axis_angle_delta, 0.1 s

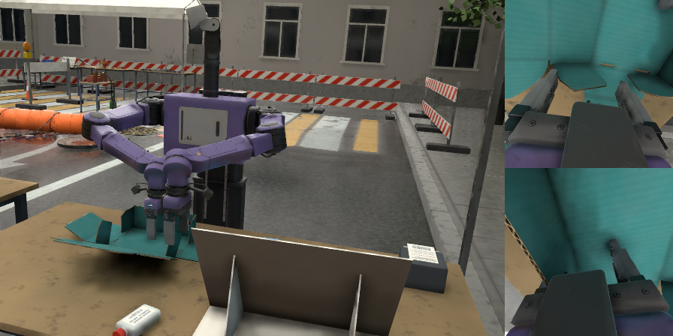R 468 -24 794, 3 0 -100, 100 -1 3, 64. L 600 106 862, -2 0 -100, -100 0 2, 94. Base. Camera 1730 596 1388, -94 -23 -25, -25 97 6

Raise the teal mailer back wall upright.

right position: 0.2 0.0 -1.3; rotation: -0.04 1.00 0.03 2.1; gripper: 6.6
left position: -2.6 0.0 1.2; rotation: 0.05 0.99 -0.14 3.0; gripper: 8.4
base: 0.0 0.0 0.0
